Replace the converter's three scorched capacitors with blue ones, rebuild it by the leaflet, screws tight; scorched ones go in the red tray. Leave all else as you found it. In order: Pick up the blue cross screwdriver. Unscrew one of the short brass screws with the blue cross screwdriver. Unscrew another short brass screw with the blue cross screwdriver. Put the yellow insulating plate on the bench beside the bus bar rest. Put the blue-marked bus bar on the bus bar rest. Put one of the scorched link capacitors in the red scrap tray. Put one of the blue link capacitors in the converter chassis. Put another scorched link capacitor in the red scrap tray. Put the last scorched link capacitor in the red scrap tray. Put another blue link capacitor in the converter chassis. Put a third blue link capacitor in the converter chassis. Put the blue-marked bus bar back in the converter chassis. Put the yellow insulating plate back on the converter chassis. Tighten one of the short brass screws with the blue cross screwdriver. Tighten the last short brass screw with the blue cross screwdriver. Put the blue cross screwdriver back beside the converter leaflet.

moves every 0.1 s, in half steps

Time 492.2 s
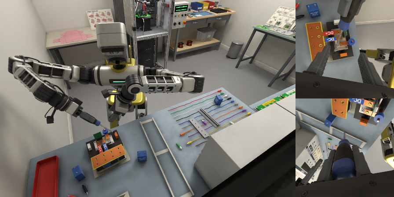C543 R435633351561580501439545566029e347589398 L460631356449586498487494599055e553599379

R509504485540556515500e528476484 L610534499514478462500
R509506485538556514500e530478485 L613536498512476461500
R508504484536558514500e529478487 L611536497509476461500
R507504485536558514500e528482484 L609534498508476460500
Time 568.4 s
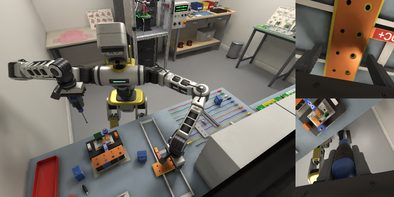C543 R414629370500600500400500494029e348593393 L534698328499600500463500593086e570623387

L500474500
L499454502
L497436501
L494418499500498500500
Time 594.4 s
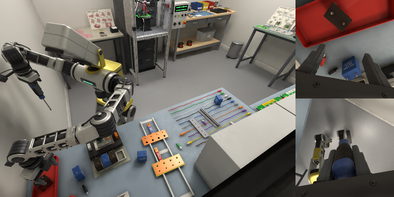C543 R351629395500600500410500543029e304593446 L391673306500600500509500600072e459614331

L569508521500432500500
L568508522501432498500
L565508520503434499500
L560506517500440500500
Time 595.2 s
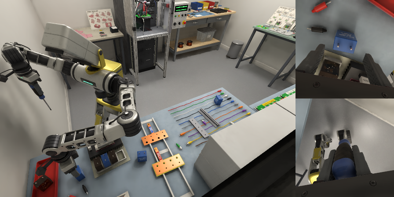C543 R351629395500600500410500543029e304593446 L413676313500600500439500579075e482612332

hold
hold
L498510499
L499522497
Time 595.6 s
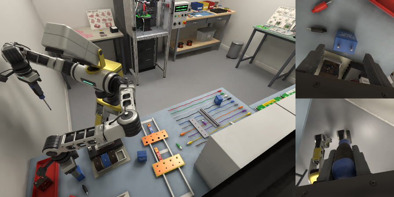C543 R351629395500600500410500543029e304593446 L413677313500600500438500579075e482613332

L499540497500502500500
L498554499
L498558499
L498556499e495518497
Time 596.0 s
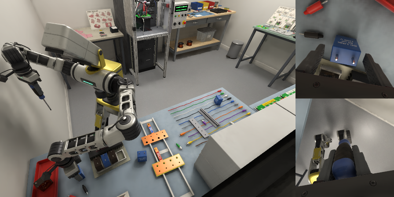C543 R351629395500600500410500543029e304593446 L413689313500600500439500579075e481617331

L500542500e497512498
L500526500e498508499
L500512500
L500504500
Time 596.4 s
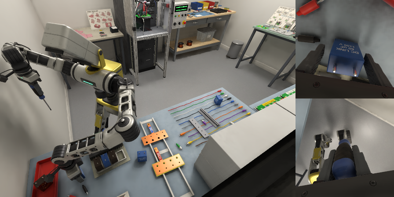C543 R351629395500600500410500543029e304593446 L413694313500600500439500579075e480619331

hold
L500500500500500500460
L500500500500500500460
L500500500500500500460
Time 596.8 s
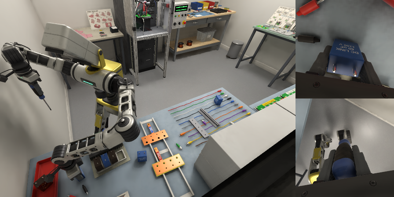C543 R351629395500600500410500543029e304593446 L413694313500600500439500579050e480619331

L500500500500500500490
L500500500500500500490
L500500500500500500490
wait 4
L500490500
L500476500
L500454500
L502436501500502500500
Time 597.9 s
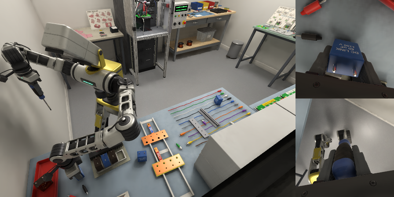C543 R351629395500600500410500543029e304593446 L413689313500600500439500579050e481617331

L505422503500504500500
L512418507500504500500
L528428515502506501500
L547444523503506499500
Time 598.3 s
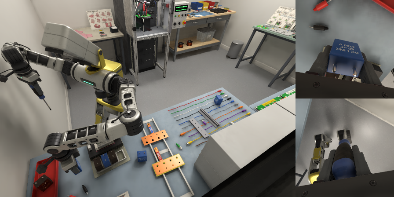C543 R351629395500600500410500543029e304593446 L415674314500600500441500581050e486611333

L566468533501506498500
L582488542500506500500e585498533
L590498545500506500500
L593500547501508498500
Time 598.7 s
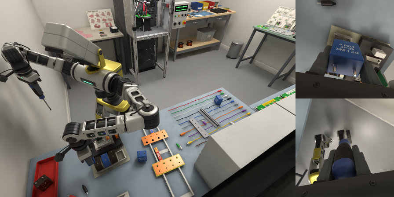C543 R351629395500600500410500543029e304593446 L431668321499600500445500583050e503611340

L593500547501508498500
L592500546500506500500
L588500544500506500500
L578500540501506498500
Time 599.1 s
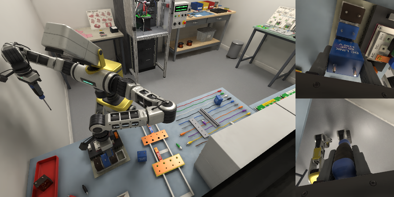C543 R351629395500600500410500543029e304593446 L453668333499600499450500587050e523618353

L559500531
L538500518501502498500
L518500509
hold
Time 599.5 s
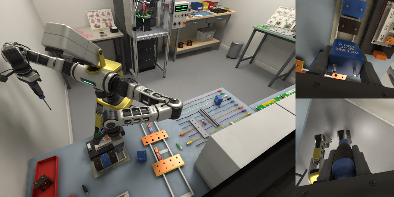C543 R351629395500600500410500543029e304593446 L462668337500600500452500588050e530623361

hold
hold
L500514500
L500528500
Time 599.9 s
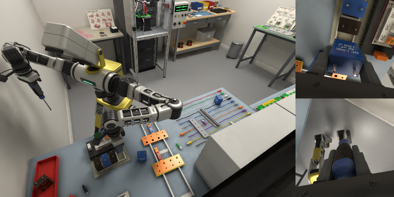C543 R351629395500600500410500543029e304593446 L462670338500600500452500588050e530623361

L500546500
L501560498
L499562497493500503500
L498556496486500503500
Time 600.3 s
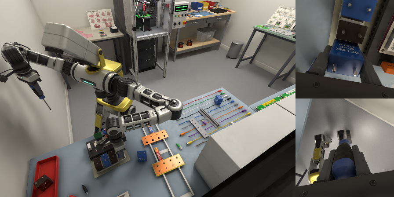C543 R351629395500600500410500543029e304593446 L462683337499600497452502588050e530625362

L500538500484500504500
L501520503485500505500
L501512503
L500512500497500501500
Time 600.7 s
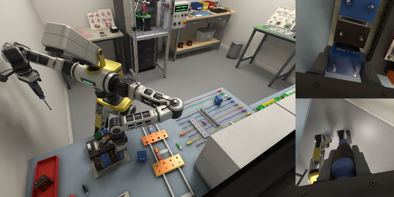C543 R351629395500600500410500543029e304593446 L462688337497599489452508587050e532627365

L500508500
L501502503
L503500507
L502500508
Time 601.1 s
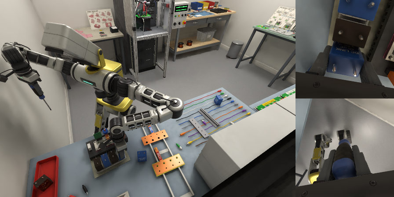C543 R351629395500600500410500543029e304593446 L463689338497599488452509587050e533627366

L502500508
L502500508
L501504505505500499500
L502508501509500496500
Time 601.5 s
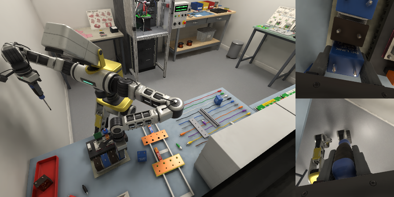C543 R351629395500600500410500543029e304593446 L462689338497599489452508587050e533628366

L502512501514500497500
L501512498515500495500
L501514498513500494500
L500514496509500496500
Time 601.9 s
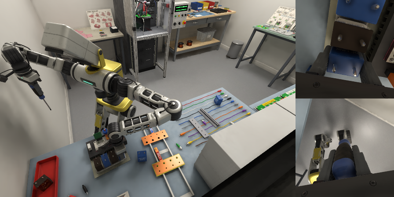C543 R351629395500600500410500543029e304593446 L462692338500600498452501588050e530626362

L502508497505500499500
L501500498503500499500
hold
hold
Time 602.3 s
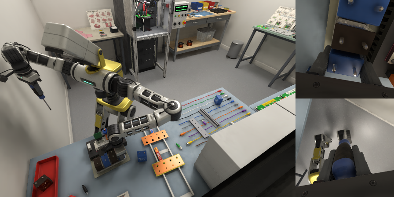C543 R351629395500600500410500543029e304593446 L462692338500600501452500588050e530626361

L500500500498500499522
hold
hold
hold
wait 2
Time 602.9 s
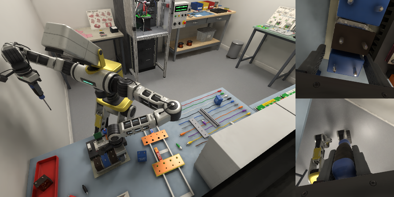C543 R351629395500600500410500543029e304593446 L462692338500600500452500588072e529626361

L500492500
L500480500
L500464500
L500450500
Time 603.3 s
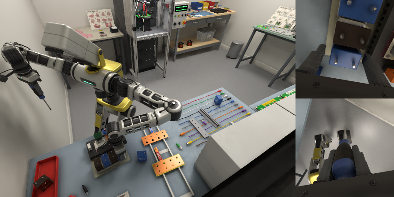C543 R351629395500600500410500543029e304593446 L462687338500600500452500588072e530626361

L500440500
L500436500
L495432497
L488432493
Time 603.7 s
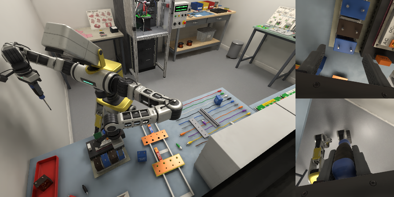C543 R351629395500600500410500543029e304593446 L462672337500600500452501588072e530624361

L479448488e479472476
L470472484e475470471
L468508483
L474534485
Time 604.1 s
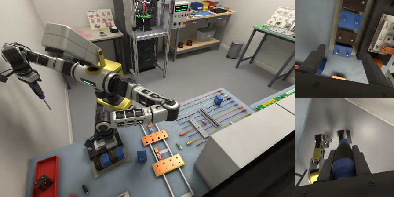C543 R350629395500600500410500543029e304593446 L455669334501600500452500588072e525619355

L483540490
L489532496
L497516498
L500504500
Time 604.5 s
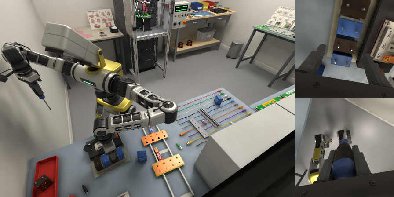C543 R351629395500600500410500543029e304593446 L454674333501600500452500588072e522619353

L500500500
hold
L500502500
L500508500
L500520500
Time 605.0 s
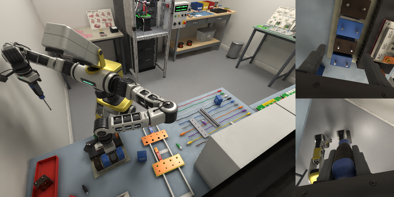C543 R351629395500600500410500543029e304593446 L453676333501600500452501588072e522620353

L500534500
L500546500
L500550500
L500546500
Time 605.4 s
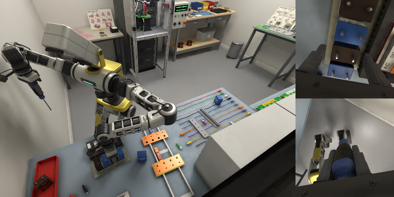C543 R351629395500600500410500543029e304593446 L453686333501600500452500588072e522622352

L500534500
L500524500
L500512500
hold
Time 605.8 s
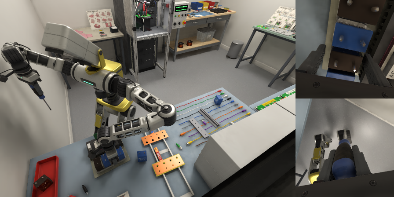C543 R351629395500600500410500543029e304593446 L453690333501600500452500588072e522623352

hold
L500498500502500501460
L500498500502500501460
L500500500500500500460
L500500500498500499490
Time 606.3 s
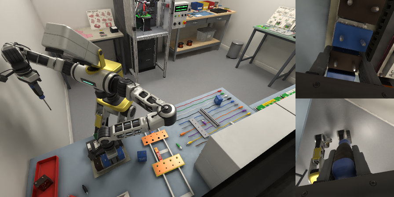C543 R351629395500600500410500543029e304593446 L453690333500600501452500588050e522623352

L500500500500500500490
L500500500500500500490
hold
hold
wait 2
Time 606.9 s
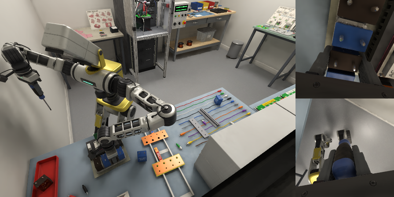C543 R351629395500600500410500543029e304593446 L453690333500600500452500588050e522623352

L500486500
L500468500
L500442500
L500420500e506478506
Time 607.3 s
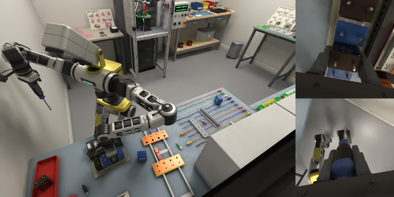C543 R351629395500600500410500543029e304593446 L453683333500600500452500588050e522622353

L500406500e502476504
L498404499500502500500e496476500
L490406497500510500500e486470492
L478410494500518500500e475462483
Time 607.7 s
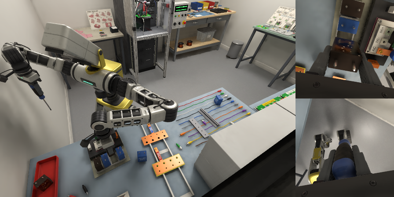C543 R351629395500600500410500543029e304593446 L453662332500600500455500589050e522616352

L455430489501530498500
L433452483500540500500
L411476477500544500500
L399494474500544500500
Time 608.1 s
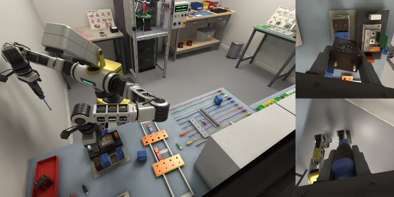C543 R351629395500600500410500543029e304593446 L439651329501600500481500598050e508607344

L393500475499544502500
L393500475499544502500e402480465
L393500473499544502500e398482471
L393502473499544502500e397490478
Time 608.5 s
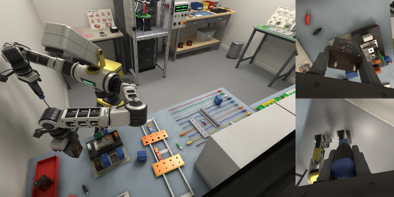C543 R351629395500600500410500543029e304593446 L418651324501600500511500599050e486602336

L393502473499544502500
L394500471499546502500
L394500471499546502500
L395502472499544502500
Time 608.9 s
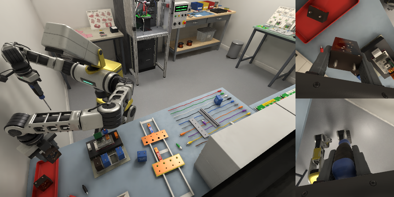C543 R351629395500600500410500543029e304593446 L392651318500600501548499588050e461603334

L403512474497544501500
L417528478497544501500
L441554481499544502500
L464578486499544502500
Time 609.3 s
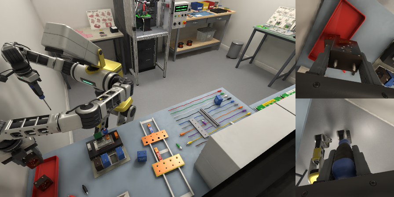C543 R350629395500600500410500543029e304593446 L375655314500600501571499570050e441608337

L482596491497544501500
L491602495498540499500
L495596497500530500500
L497586498499518502500
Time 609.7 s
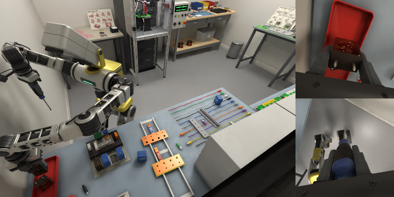C543 R351629395500600500410500543029e304593446 L371678312501600500590499543050e438620336

L498568499499508502500
L500548500500502500500
L500526500
L500514500
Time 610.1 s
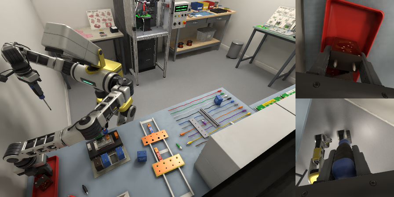C543 R351629395500600500410500543029e304593446 L370690312500600500592500539050e438626336

hold
hold
hold
L500500500500500500510
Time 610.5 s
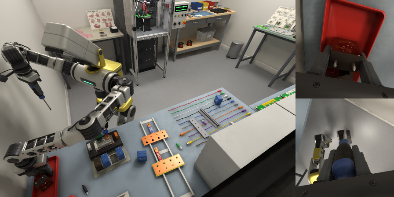C543 R351629395500600500410500543029e304593446 L370690312500600500592500539050e437626336

hold
hold
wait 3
L500490500
L500476500
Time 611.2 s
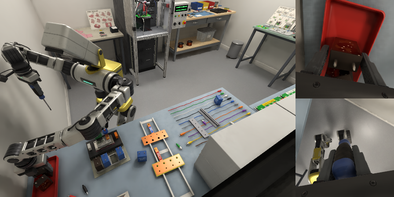C543 R351629395500600500410500543029e304593446 L370690312500600500592500539060e438625336

L500456500
L502442501
L507434500500504500500
L517434503500512500504
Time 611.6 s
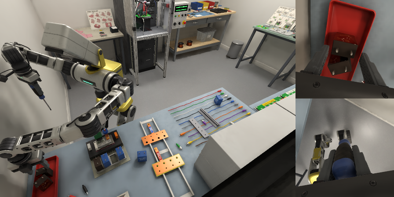C543 R351629395500600500410500543029e304593446 L370680312500600500592500539060e439619336

L540440508500526500500e545460487
L562448509500540500504
L581456514502552501500
L593466516503558499500
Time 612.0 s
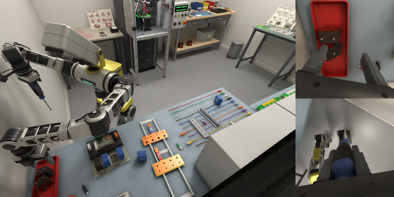C543 R351629395500600500410500543029e304593446 L383666314499600500599501511065e453612332

L600478516501562498500
L604488518500564500504
L604498518500564500500
L605506516501564498500
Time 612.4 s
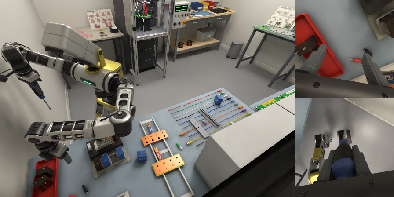C543 R351629395500600500410500543029e304593446 L405663318499600499593501464069e477612331

L600520516501564498500
L596532516501562498503e593518523
L590540514501560498500
L581544514501554498500
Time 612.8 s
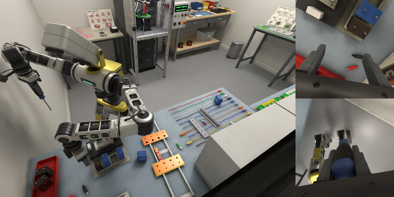C543 R351629395500600500410500543029e304593446 L424668321500600500570500429072e498616336

L559536510500540500500
L538524507500526500500
L519510504501514498500
hold
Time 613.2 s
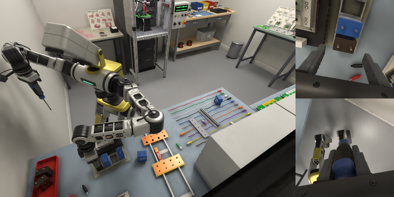C543 R351629395500600500410500543029e304593446 L436674323499600500549500413072e506620340

hold
hold
L500510500
L500520500
